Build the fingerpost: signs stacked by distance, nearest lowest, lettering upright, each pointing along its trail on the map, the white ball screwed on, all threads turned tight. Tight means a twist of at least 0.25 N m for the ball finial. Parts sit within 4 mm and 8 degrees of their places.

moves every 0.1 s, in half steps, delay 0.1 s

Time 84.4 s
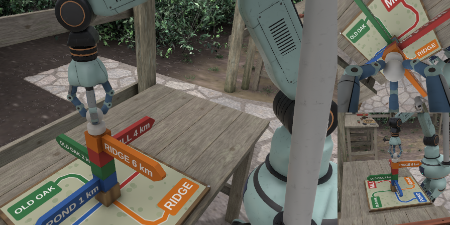C532 R452589397500600499597499474039t500473647i524514646m476514647e536504397

R500500500500550500500t500511496i486492494m515491493
R500500500499594498500t500515493i481489490m521488490
R500500500499612498500i480490490
R500500500499618498500t500515493i479490490m520488490
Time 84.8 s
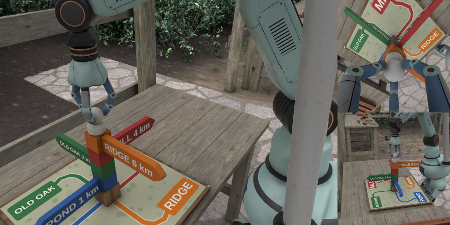C532 R452589397500600499573499432035t500475646i524512646m478513646e536504397

R502500499499616498500t500517492i477489488m522486488
R500500500501616497500t500519491i474487486m524485486
R500500500501618497500t500520490i473487485m525485485
R499500498499616498500t500520491
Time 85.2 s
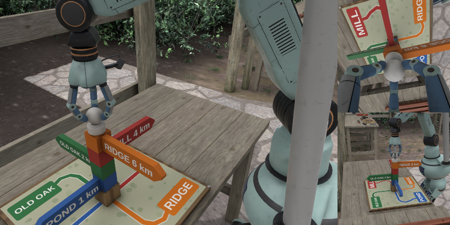C532 R452589397500600499494499400035t500475646i523512646m478513646e536504397

R499500498499618498500
R499498498499614498500
R499498498499616498500
R499500498499618498500
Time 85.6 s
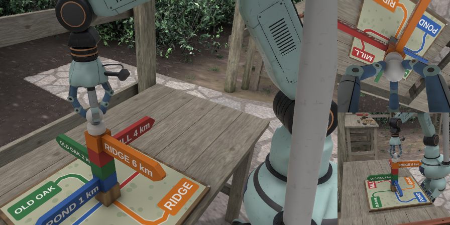C532 R453589397500600499419500441035t500475646i523512646m479513646e536504397

R499500498499618498500
R497498499499616498500
R497498499499618498500
R497500499499614498500
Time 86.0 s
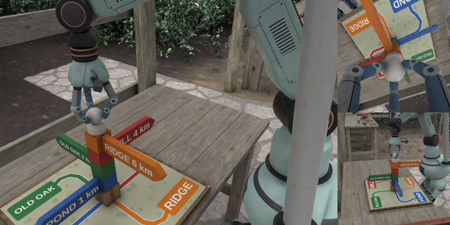C532 R453589397501600499404501527035t500475646i523512646m478513646e536504397

R497500499499616498500
R497498499500616500500
R498498501500616500500
R498500501499614498500
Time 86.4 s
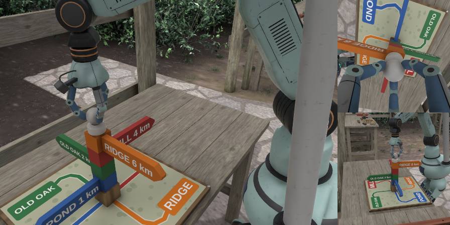C532 R453589397500600499460501592035t500475646i523512646m478512646e536504397

R498500501499614498500
R498498501499616498500
R498498501499618498500
R498500501499618498500
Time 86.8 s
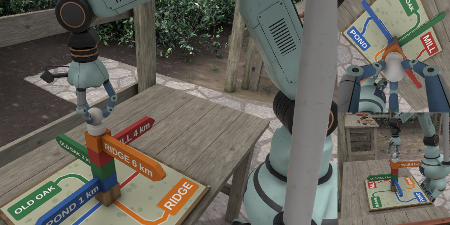C532 R453589397501600499545501589035t500475646i523512646m478513646e536504397

R498500501502616499500
R499498503502606499500
R501498502500568500500
R500498500498524501500
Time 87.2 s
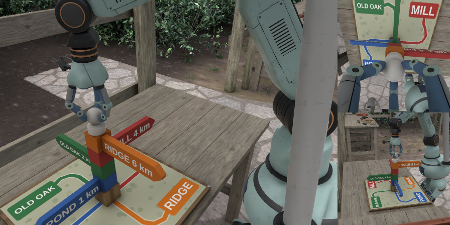C532 R452589397500600499596500529035t500475646i523512646m478513646e536504397

hold
Rt500515494i479492491m518489492
Ri479492490m519489491
Rt500514494i480492491m517490492
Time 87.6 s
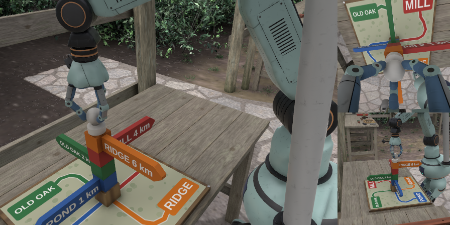C532 R452589397500600499597500524035t500475646i523513646m478513646e536504397

Rt500516493i478490489m521488490
Rt500518492i476488487m524487488
Rt500517492i477489488m522488489
Rt500514494i481491491m518490492
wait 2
R500498500500498500500t500507497i490495496m510495496
Rt500501500i499500500m501500500
Rt500498500i502501500m498501500
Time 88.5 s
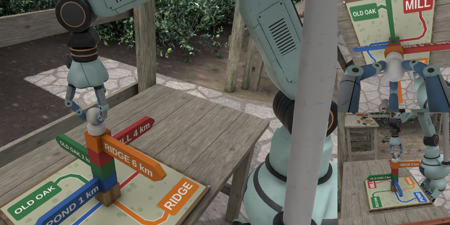C532 R452589397500600499597500525036t500475646i523513646m477513646e536504397

R500498500500490500500t500496500i503502500m497502500
R500498500500450500500t500494500i505503500m495503500
R500500500501406502500t500494500
R500502500501388502500t500496500i503501500
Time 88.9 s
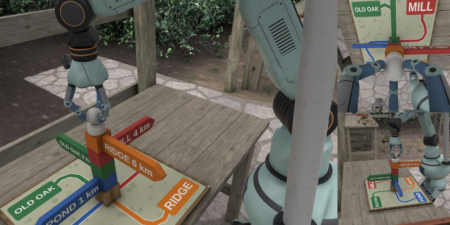C532 R452589397500600499587500550045t500470646i527516646m473515647e536504397

R502500499501386502500m499501500
R500500500499386503500
R500500500499382503500
R500500500501382502500
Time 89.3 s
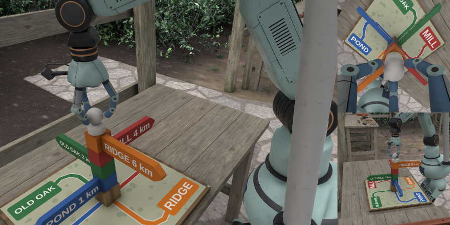C532 R452589397500600499517501599050t500467646i529516646m471516647e536504397

R500500500501384502500
R500500500500384500500
R500500500500384500500
R500500500499382503500
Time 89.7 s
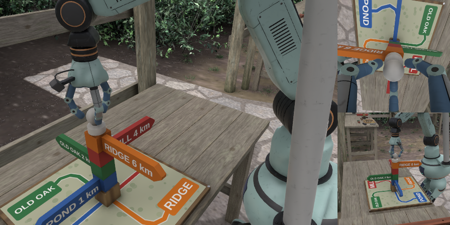C532 R453589397501600499434501575050t500467646i529516646m471516647e536504397

R500500500499384503500
R500500500501384502500
R500500500501384502500
R500500500501384502500
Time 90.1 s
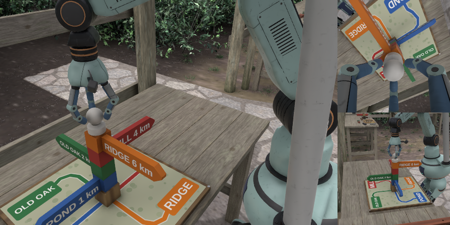C532 R453589397500600499400500495050t500467646i529516646m471517647e536504397

R500500500501384502500
R500500500501386502500
R500500500501382502500
R500500500500384500500
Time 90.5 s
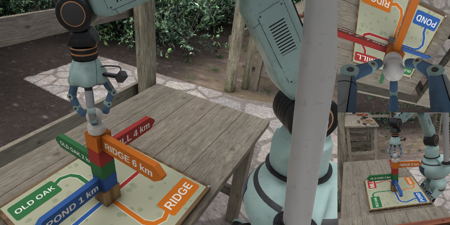C532 R452589397500600499440499420050t500467646i529516646m471517647e536504397

R500500500500384500500
R500500500499382503500
R500500500499382503500
R500500500501382502500
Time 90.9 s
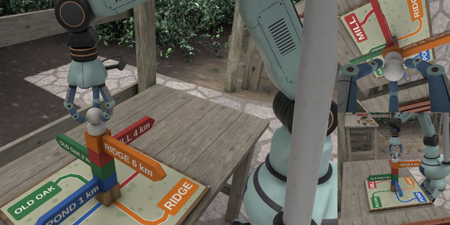C532 R453589397500600498524498403050t500467646i529516646m471517647e536504397

R500500500501382502500
R500500500501384502500
R500500500499390503500
R500500500499434503500
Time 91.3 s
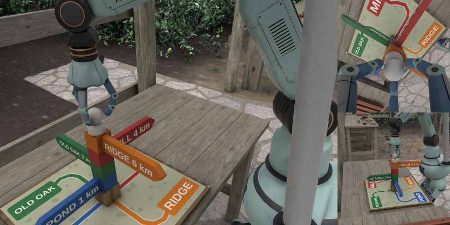C532 R453589397501600499591499458050t500467646i529516646m471517647e536504397

hold
hold
R500500500500500500500
hold
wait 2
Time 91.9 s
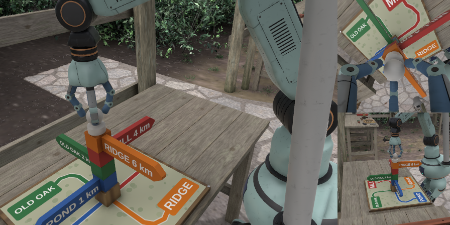C532 R452589397500600499597500476050t500467646i529516646m471517647e536504397

hold
hold
R500502500
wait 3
Rt500504500i496498500m505497500
R500500500500502500500
Rt500504500i496498500
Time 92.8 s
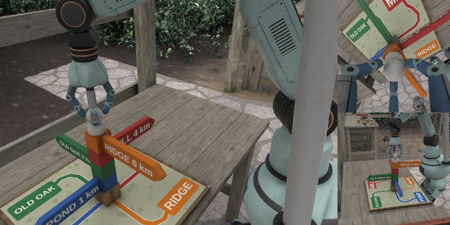C532 R452589397500600499597500476047t500469646i527515646m473515647e536504397

Rt500504500i496498500m505497500
R500500500500502500500t500504500i496498500m505497500
Rt500504500i500501500m501500500
R500500500500502500500t500501500i498499500m503499499
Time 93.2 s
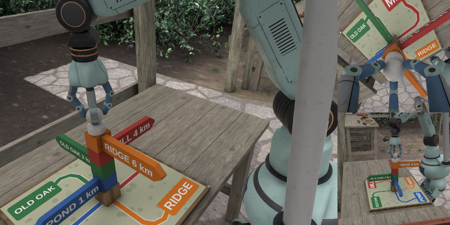C532 R453589397500600499597500474039t500473647i524514647m477513647e536504397

R500500500500510500500t500508497i488493495m513493494
R500500500501550497500t500516493i478487489m522487488
R500500500501594497500t500521490i472485484m528483483
R500500500499612498500m526483484
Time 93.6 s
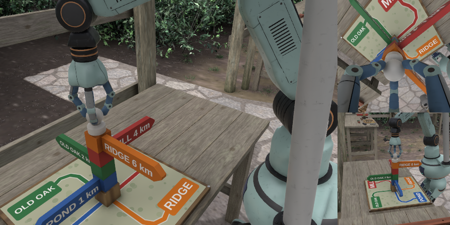C532 R453589397501600499587499450036t500475646i523512646m479513646e536504397

R500498500499616498500
R500498500499616498500
R500500500501618497500
R500498500501618497500
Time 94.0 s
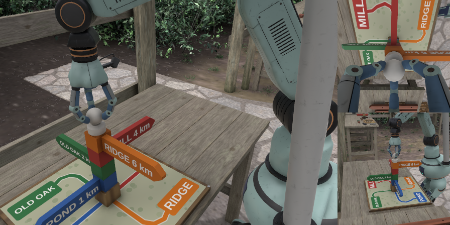C532 R452589397500600499517499401035t500475646i523512646m479513646e536504397

R502498499499618498500
R502498499499618498500
R500498500499618498500
R499498498499618498500
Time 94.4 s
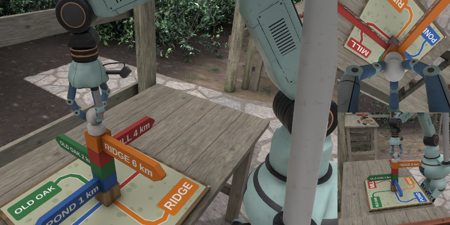C532 R452589397500600499433500425035t500475646i523512646m479513646e536504397

R499498498499616498500
R499498498499618498500
R499498498499616498500
R499498498499616498500
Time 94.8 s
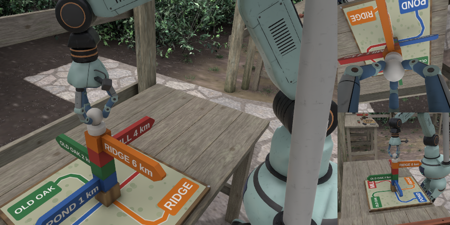C532 R453589397500600500400500505035t500475646i523512646m479513646e536504397

R499498498499616498500
R499498498499618498500
R499498498500616500500
R499498498500616500500
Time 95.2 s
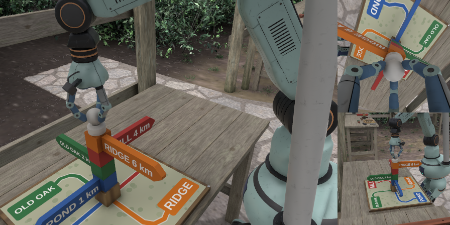C532 R453589397501600499440501580035t500475646i523512646m479513646e536504397

R499498498498618501500i473487485m525483485
R497498499497616499500
R497498499499618498500
R497498499499618498500
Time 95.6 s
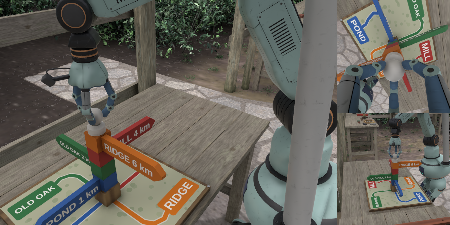C532 R453589397501600499524501597035t500475646i522513646m478512646e536504397

R500498500500618500500
R500498500500618500500
R498498501499610498500
R498498501499566498500
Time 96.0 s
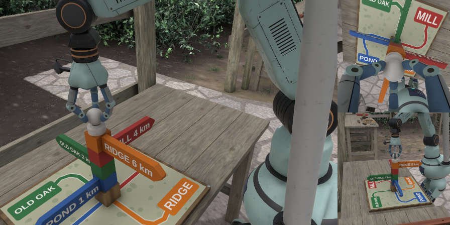C532 R453589397500600499590500543035t500475646i522513646m478512646e536504397

R500498500500522500500
hold
hold
hold
hold
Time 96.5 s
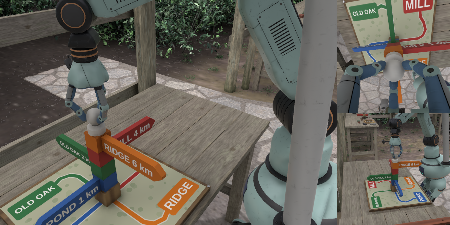C532 R453589397500600499597500525035t500475646i522513646m478512646e536504397

hold
R498496501
Ri475486486
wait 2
Rt500510496i486492494m514491494
Rt500501500i499500500m501500500
R500498500500498500500t500498500i502501500m498501500
R500498500500490500500t500496500i503502500m497502500
R500498500501450502500t500494500i505502500m495503500
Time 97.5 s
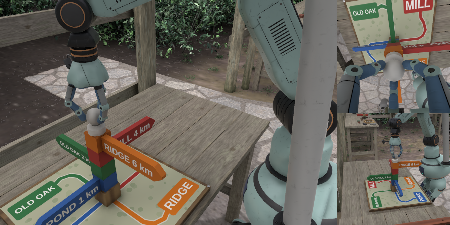C532 R453589397501600499596500528040t500472646i524515647m475514647e536504397

R500500500501406502500t500494500i505502500m495503499
R500500500501386502500t500497500i503501500
R500500500501386502500m499501500
R500500500499386503500
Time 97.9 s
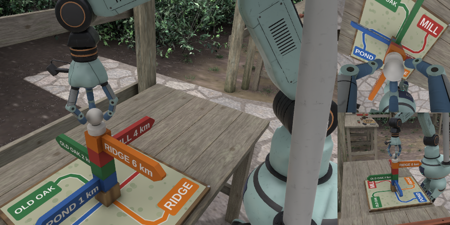C532 R452589397500600499548501588050t500467646i528516647m471517646e536504397

R500500500498384501500
R500500500501384502500
R500502500501384502500
R500500500501382502500
